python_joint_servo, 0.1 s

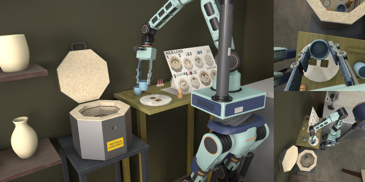R joints -55 15 -21 113 26 55 79, 329 311 1055, -14 23 -96, 87 49 -1, 52. Torso joints 397. Base. Camera -823 891 1370, 87 -40 -28, -43 -90 -5
arm.servo_j([-0.954, 0.264, -0.370, 1.980, 0.453, 0.953, 1.380])
arm.gripper.move(0.052)
torso.move(0.397)
base.move(0.000, 0.000, 0.000)

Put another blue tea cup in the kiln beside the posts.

arm.servo_j([-1.002, 0.342, -0.340, 1.868, 0.479, 0.940, 1.516])
arm.gripper.move(0.043)
